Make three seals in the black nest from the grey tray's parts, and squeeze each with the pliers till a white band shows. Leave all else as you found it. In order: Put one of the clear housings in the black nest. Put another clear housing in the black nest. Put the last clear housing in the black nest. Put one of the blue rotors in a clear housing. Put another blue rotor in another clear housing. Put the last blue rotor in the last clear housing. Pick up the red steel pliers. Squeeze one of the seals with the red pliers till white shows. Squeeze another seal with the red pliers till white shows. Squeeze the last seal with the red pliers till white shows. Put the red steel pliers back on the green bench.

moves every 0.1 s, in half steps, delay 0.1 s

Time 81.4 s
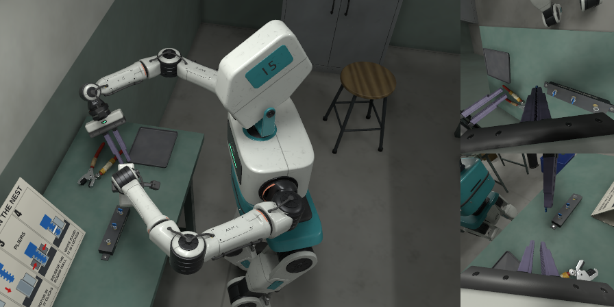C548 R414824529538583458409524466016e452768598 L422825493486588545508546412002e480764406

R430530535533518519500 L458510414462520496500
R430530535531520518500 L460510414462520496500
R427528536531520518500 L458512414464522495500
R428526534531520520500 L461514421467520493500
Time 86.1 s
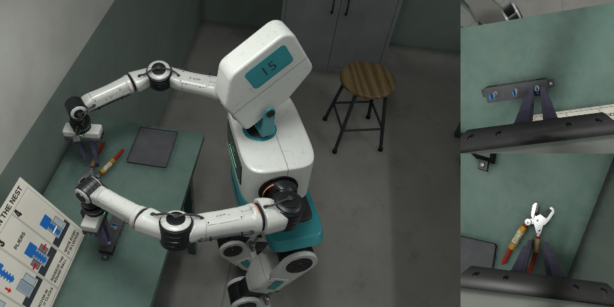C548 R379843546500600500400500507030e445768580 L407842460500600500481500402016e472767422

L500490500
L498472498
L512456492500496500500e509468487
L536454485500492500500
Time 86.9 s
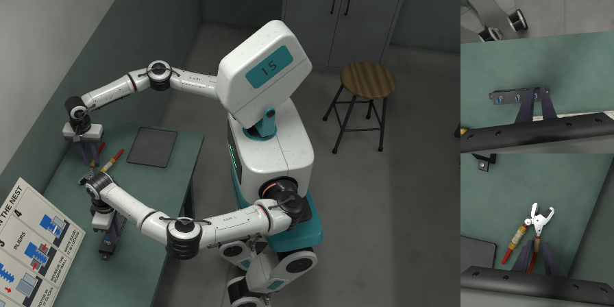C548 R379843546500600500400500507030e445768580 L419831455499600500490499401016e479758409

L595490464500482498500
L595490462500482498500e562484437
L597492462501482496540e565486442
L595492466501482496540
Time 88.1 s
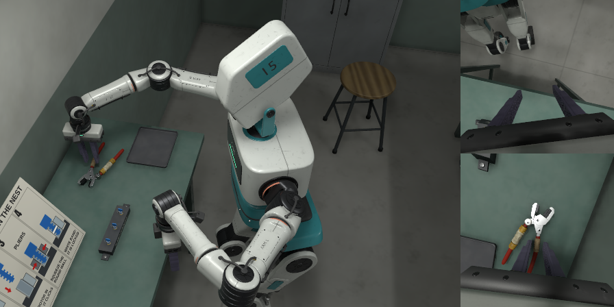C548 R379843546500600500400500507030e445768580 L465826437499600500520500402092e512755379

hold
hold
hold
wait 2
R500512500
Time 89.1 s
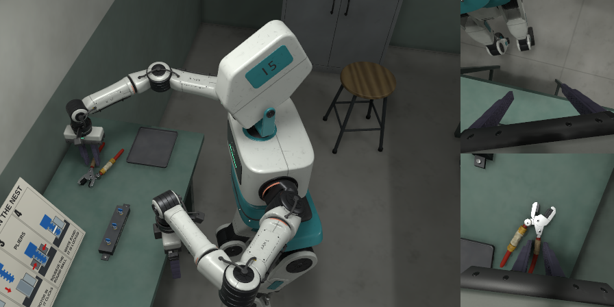C548 R379847546500600500400500507030e445770580 L465826437500600500520500402128e512755379

R500512500500500500470
R500506500
hold
hold
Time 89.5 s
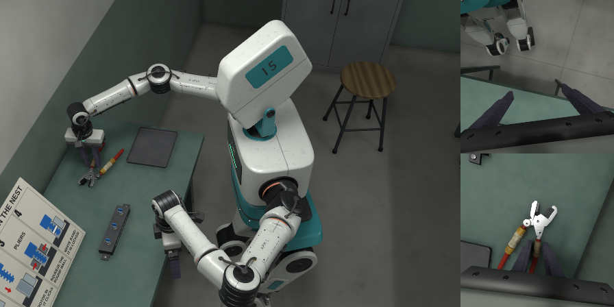C548 R379850546500600500400500507030e445771580 L465826437500600500520500402128e512755379

hold
hold
R500496500
R500480500e502484500
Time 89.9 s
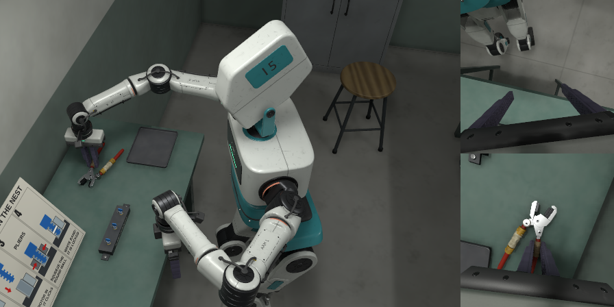C548 R379850546500600500400500507017e445771579 L465826437500600500520500402128e512755379

R498458500e502474498
R503436496500502500500e504468501 L502500500
R510426490500508500500e507462505
R533446466500528500500e511462515
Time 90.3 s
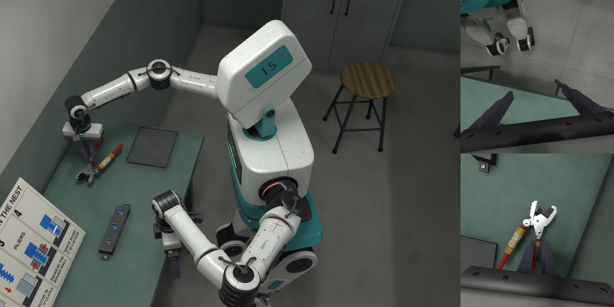C548 R379840546500600500400500508017e446767580 L465826437500600500520500402128e512755379

R558474442500546500500e509468516 L498500498
R569494432500552498500e508476510 L487504485500506502500
R569498428498554498500e504480499 L474508468501516506500
R572500427498556498500e504480493 L459512451502526509500
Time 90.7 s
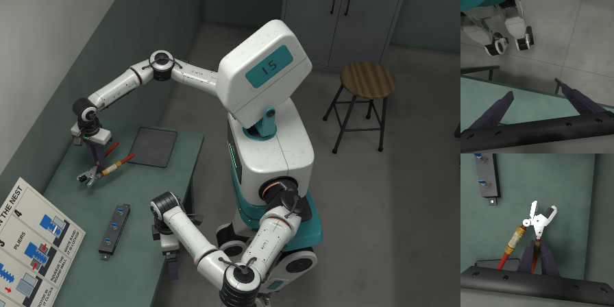C548 R391835534499600501409499541017e448759583 L463826435499600500516500401128e512755378

R574498425498556500500e501480486 L447514438502532511500
R574500425500554500500e500478478 L438514431502536513500
R574502427500554500500e500478469 L435514428501540515500
R573500429498556498500e501478465 L435514430500544518500
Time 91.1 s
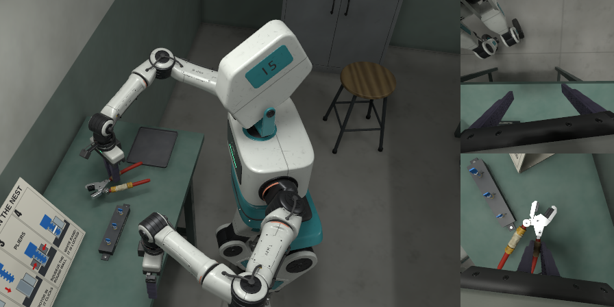C548 R407835517499600501433498574017e448755580 L451829421492600504491503400128e517760375

R573498429498556498500 L448514445498544518500
R573498429500556500500 L489510502497530514500
R574498427500556500500 L531506561e504496499
R571496429498554500500 L549500589e495486503
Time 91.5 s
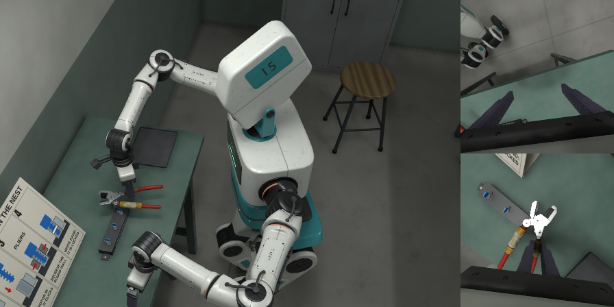C548 R424835502499600502470498595017e448750571 L445833416483598507465500406128e520764373

R569496430498554500500 L551498592500500500500e486482507
R569498430500554500500 L549500593
R567500432500552500500 L546500595
R551516449498540500500 L538506595
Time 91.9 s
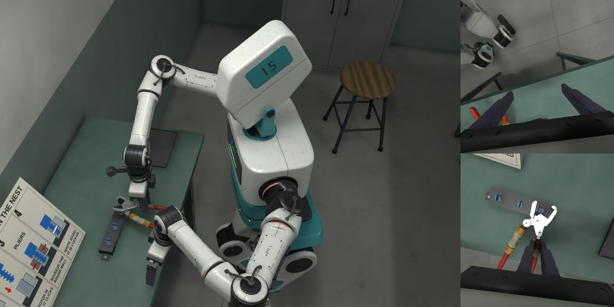C548 R439835486500600502510498599017e450745557 L456832437482598506465499406128e517761375

R533530470498524500500 L529512591
R515534487498512500500 L519512579
R505528495 L511508566e450484537
R502518500 L507506548502502500500
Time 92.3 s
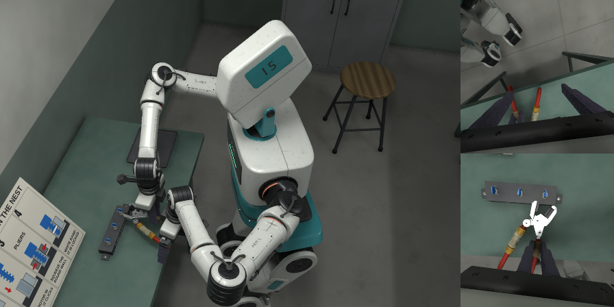C548 R445841480500600501527499596017e451746549 L461834455482598506466499406128e505758382

R500510502 L504504533
L504504523
L501502515
L501500506
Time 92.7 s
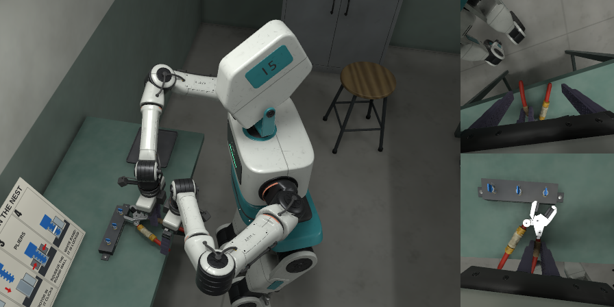C548 R445844480500600501527499596017e451747548 L462835462482598506465500406128e498756387

hold
R500500500
hold
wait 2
L500518500
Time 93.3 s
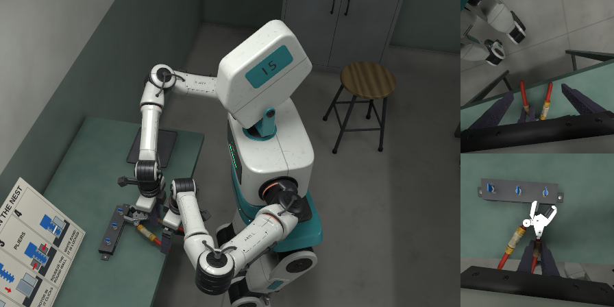C548 R445844480500600501527499596017e451747549 L462835462482598507465500406128e498756388

L500538502
L504546509
L509542518
L511524527
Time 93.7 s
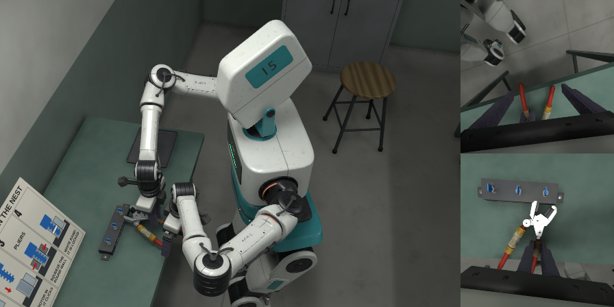C548 R445844480500600501527499596017e451747549 L462842463482598507465500406128e495759388

R498498502 L510508531
R485498505500500502500 L495502525500500500500
R473498511 L478500520
R469496512 L471498514
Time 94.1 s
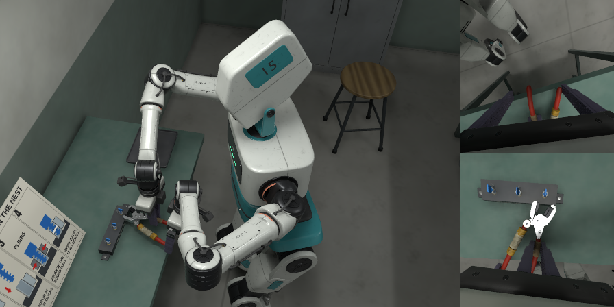C548 R444844481500600501526499596017e451747549 L463845469482598506465500406128e490761393

R472496509 L473498511e489496516
R480496506 L480500506e494492509
R487498504 L489500506e495498507
L495500503
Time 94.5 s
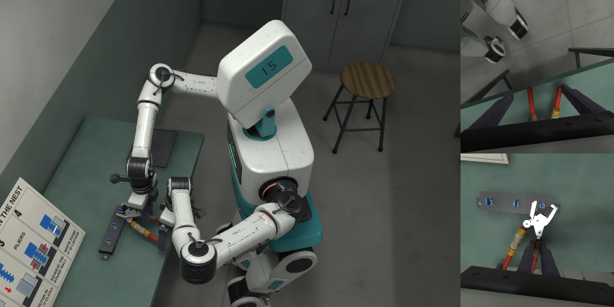C548 R438844483500600501526499596017e450748551 L458845471483598506465500406128e487760396

hold
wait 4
R500498500 L500500502500500500460
L500500502500500500460
L502500502500500500460
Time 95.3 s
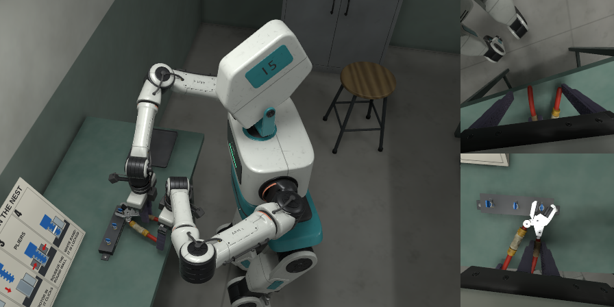C548 R437844483499600501526499596017e450748551 L457845471482598506465500406128e487760397

hold
L500500500500500500460
L498500500500500500460
L500500500500500500460
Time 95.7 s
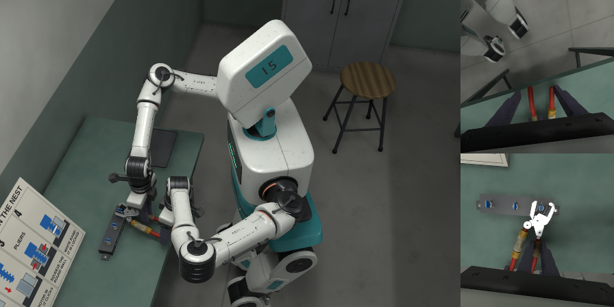C548 R437844484499600501526499596017e450748551 L457845472483598506465500406081e487760397

L500500502502500500460
L500498502502502500490
L500498502500502500490
L500498502500502500490
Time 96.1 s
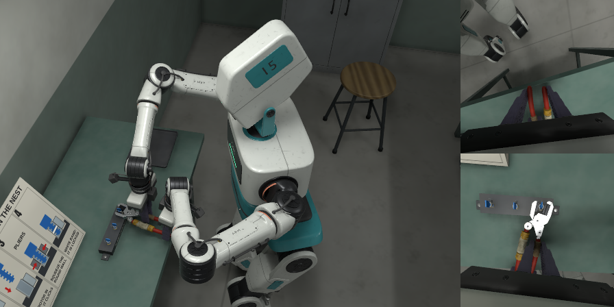C548 R437844484500600502526499596017e450748551 L457845471483598507465500406050e487760397

R500498498
hold
hold
L500500502500502502540
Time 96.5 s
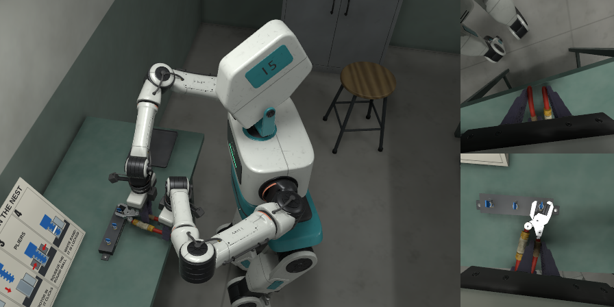C548 R437843484500600501526499596017e449748552 L457845471483598506465500406050e487760397

L500500502500502502540
L500498502500502500540
L500498502502502500540
L500500500500500500540
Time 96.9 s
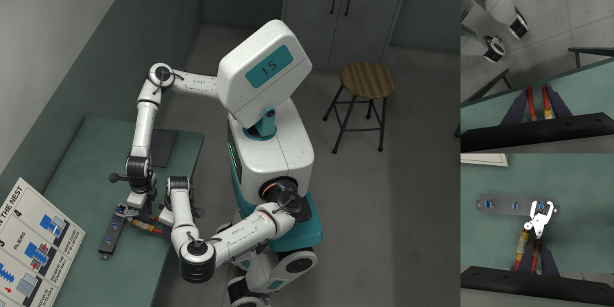C548 R438843484499600501526499596017e450748552 L457845472483598506465500406062e487760397

L502502500500500500540
L502500500500500500538
hold
L500500500
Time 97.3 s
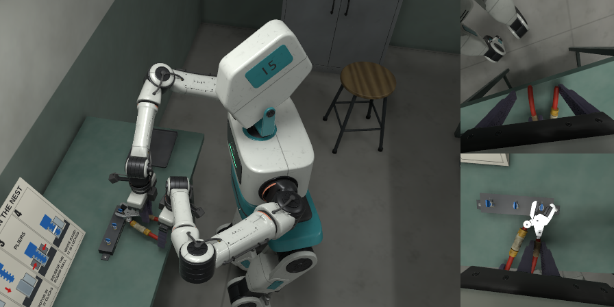C548 R438843483500600501526499597017e450748551 L457845472482598507465500406124e487760397

hold
R502498498 L502500498
R514498491 L516500491
R526498481500502500500 L528500481
R533498466 L535500468
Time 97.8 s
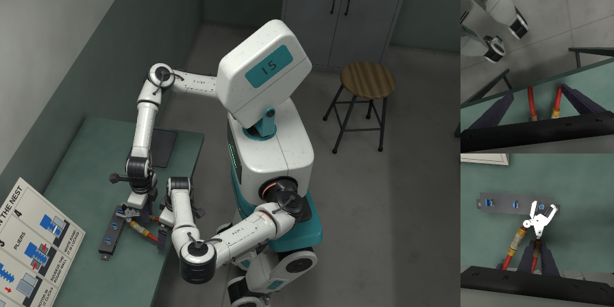C548 R439844483500600501526499596017e450748551 L458845471482598506465500406128e488760396

R530500453 L531500455
R513500437 L514500440
R493498431 L495498432
R477498451 L480498449
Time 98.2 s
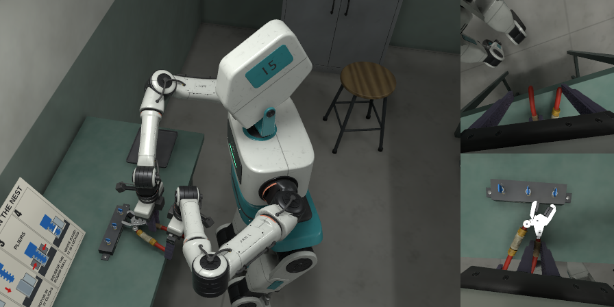C548 R444844473500600502527498596017e452749541 L464845461482598507465500406128e497761387

R468500477 L470500478
R465500499 L467500500e488494510
R470498508 L470500508e480492516
R480496508 L478500508
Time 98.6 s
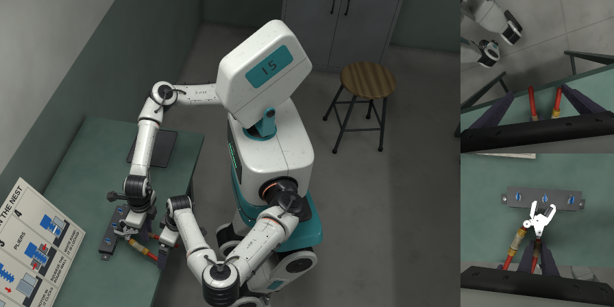C548 R438844466500600502527498596017e452753536 L458845455483598507465500406128e501762384

R489496504 L488500508
R496498501
R498498500 L498500502
R500498500
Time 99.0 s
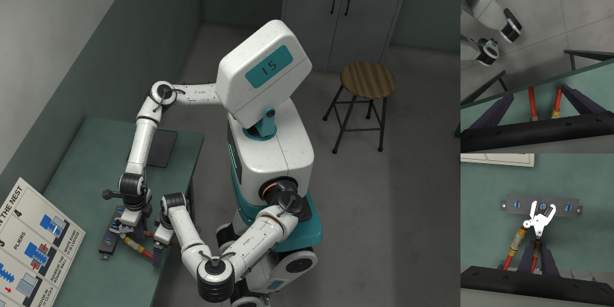C548 R435843468500600502527499596017e452754537 L455845456483598506465500406128e498761386

hold
hold
hold
R498498502 L499500504
R497498504 L497500505
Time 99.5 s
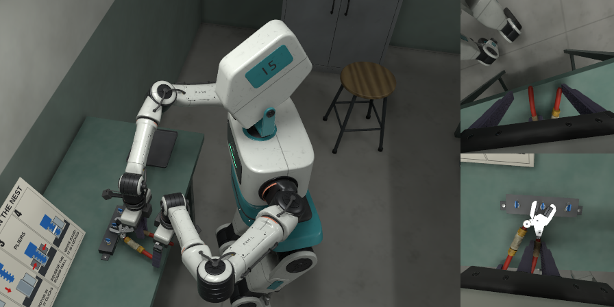C548 R435843468500600502527499596017e452754537 L455845456482598506465500406128e498761386

R497498505 L497500505
R497496505 L497500505
hold
hold
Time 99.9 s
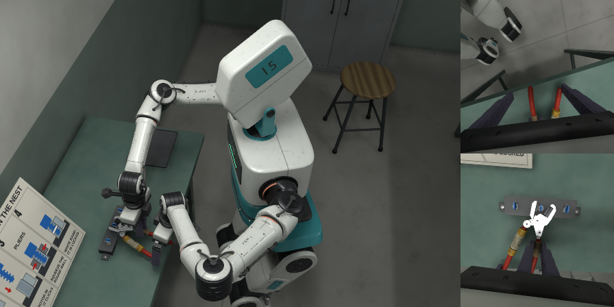C548 R435843469500600502527499596017e451754538 L454845457482598506465500406128e497761386

L502500500500500500460
L502500500500500500460
L500500500500500500460
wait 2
L500498500500500500460
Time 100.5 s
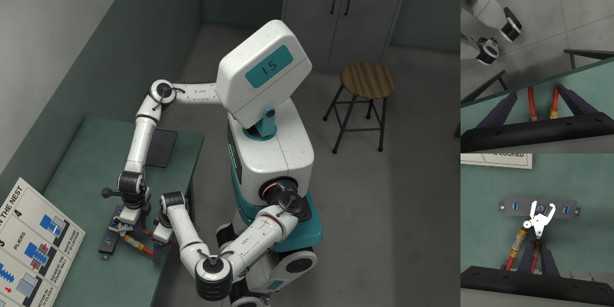C548 R434843469500600502527499596017e451753538 L454845457482598506465500406099e497761387

L500498502502502500460
L500500502502502500460
L501500504502500500460
L501500504500500500490
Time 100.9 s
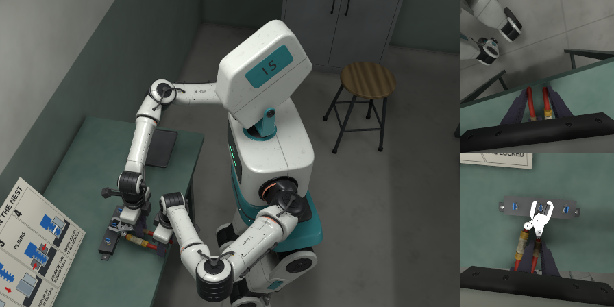C548 R434843469500600502526498596017e451753538 L454845457482598507465500406052e497761386

L499500504500502500490
L499500504500502500490
hold
hold
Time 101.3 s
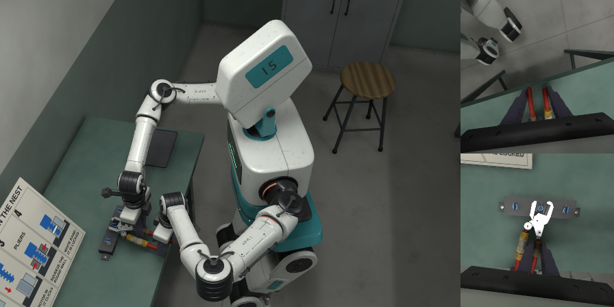C548 R434843469499600502526498596017e451753538 L454845457483598506465500406052e497761386

L501498504500500500540
L501498504500502500540
L500500502502502500540
L500500502502502502540
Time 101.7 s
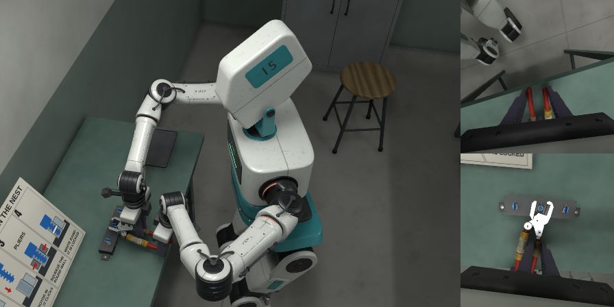C548 R435843469500600502526498596017e451753538 L454845457483598506465500406052e497761386

L499500504500500502540
L502500502500500500540
L502500500500500498538
hold
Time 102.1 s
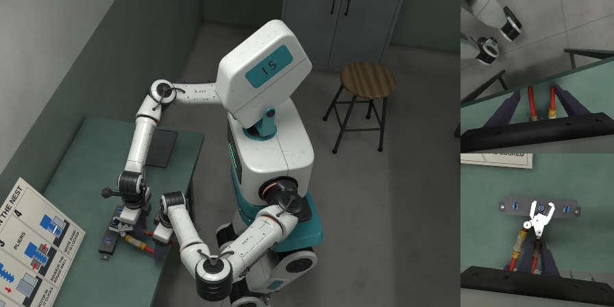C548 R435843469500600501527499596017e451753538 L454845457482598507465500406092e497761386

L500500500500500500500
hold
hold
Re493516507
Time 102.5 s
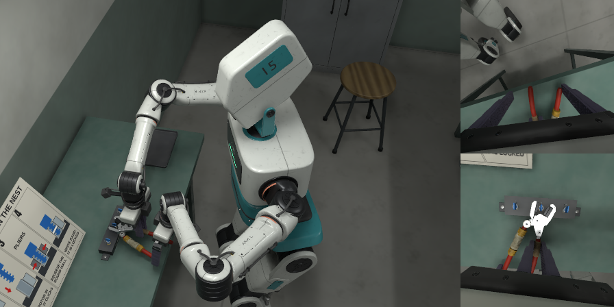C548 R435843469500600501527499596017e451754538 L454845457482598507465500406128e497761386

Re485536513
Re482546517
Re485546513
R500500500e487548512
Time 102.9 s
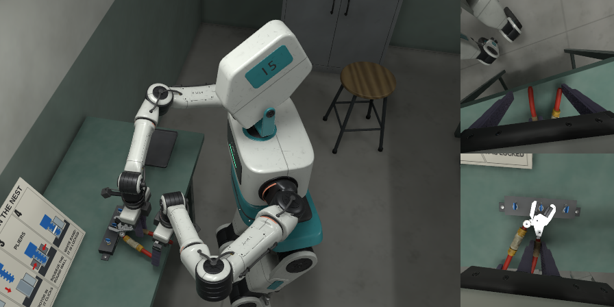C548 R435843469500600502527499596017e449760540 L454845457482598507465500406128e497762386

R507500495e493538507 L507500495
R521500488e499518494 L521498488
R534500474 L531498476
R537500460 L534498462
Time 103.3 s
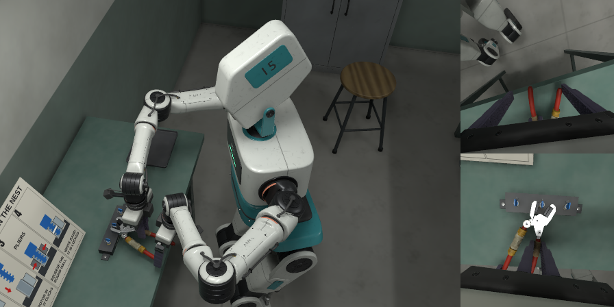C548 R437843467500600501527499596017e447768541 L457845455482598507465500406128e499762385

R523498445 L523500447
R504500429 L503502433
R486500438 L486502440e544504476
R473498464 L470500465
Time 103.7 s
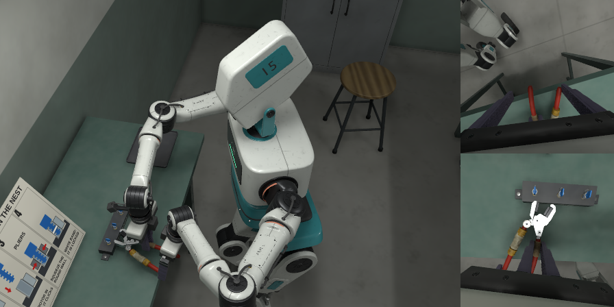C548 R441844455500600502527498596017e452769529 L460845443482598507465500406128e511764377

R464498489 L465500491
R464500505 L470500506
R474498509 L478500510
R480498506 L486500507
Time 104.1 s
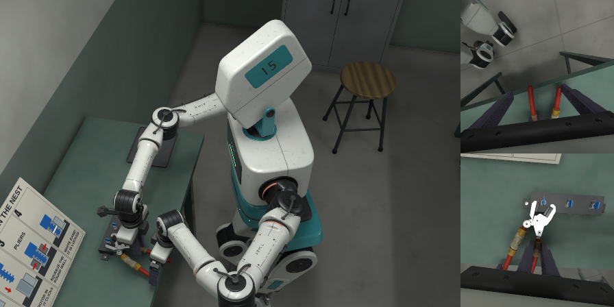C548 R434844453500600501527499596017e455771524 L454845441482598507465500406128e510764377

R489498502 L493500503
R496498501
hold
hold
hold
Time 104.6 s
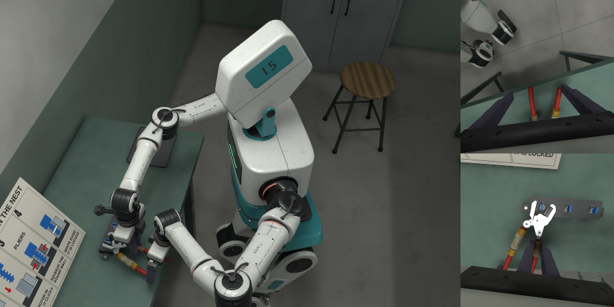C548 R432844453500600501527499596017e454771524 L452845441482598507465500406128e509763378

L498500502
R498498502 L497500504
R497498504 L497500505
R497498504 L497500505
R500498502
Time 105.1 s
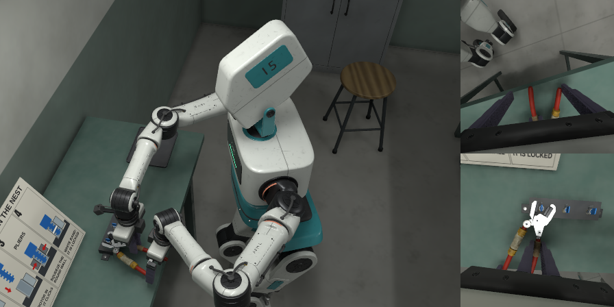C548 R432844454500600502527499596017e454771525 L452845442482598507465500406128e508763379

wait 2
L500498500500500500460
L500498500500500500460
L500500500500500500460
hold
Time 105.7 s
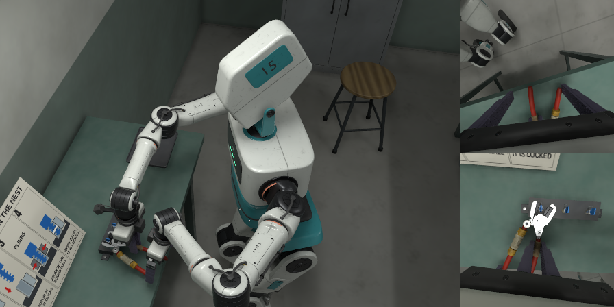C548 R432844454500600502527499596017e454771525 L452845442482598506465500406118e507763379

L500500502500500500460
L500500502500500500460
L500500500500502500460
L499498504502502500460
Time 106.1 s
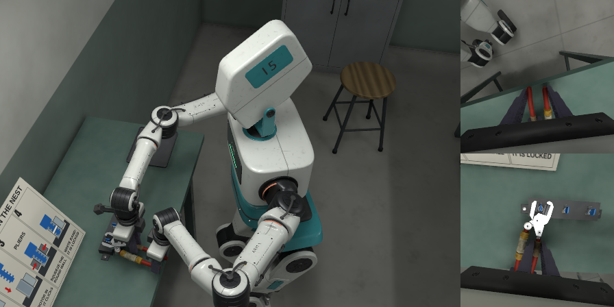C548 R432844455500600502526498596017e454771525 L452845442483598506466500406052e507763379

L499498504502500500490
L499498504502500500490
L499500504502502502490
hold
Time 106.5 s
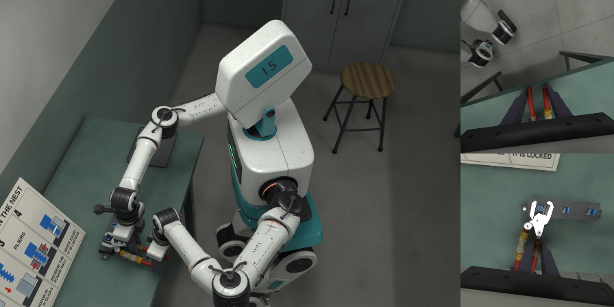C548 R431844455500600502526498596017e454771525 L452845442483598506465500406052e507763379

L499498504502502500540
L499498504500500500540
L499498504500500500540
L500500502502502500540
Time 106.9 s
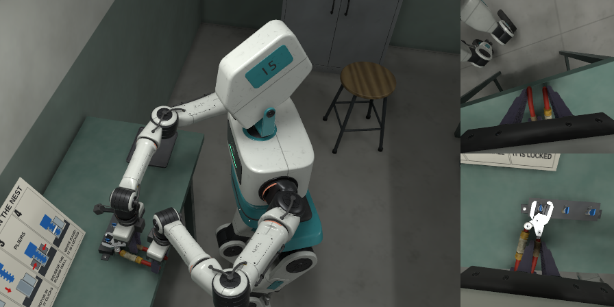C548 R431844455500600502526498596017e454770525 L451845442482598506466499406052e507763379

L500500502502502500540
L499500504502500500540
L499498504500500500540
L499498504500502500540
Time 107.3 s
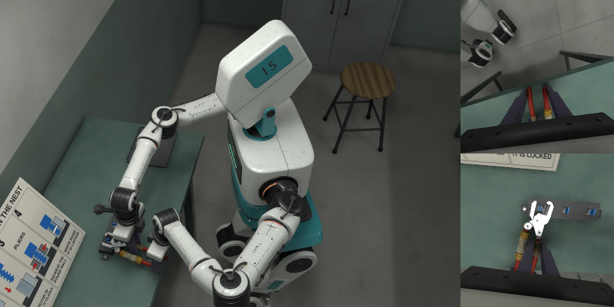C548 R431844455500600502526498596017e454771525 L451845442482598506465500406052e507763379

L500500502500502500540
L502500500502500500540
L502500500502500500536
L502500500500500500500
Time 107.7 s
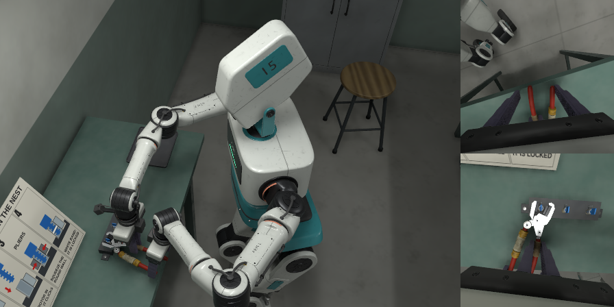C548 R432844454500600501527499596017e454771525 L451845442482598507465500406092e507763379

hold
hold
R500498498 L502500498
R510498492 L510500492
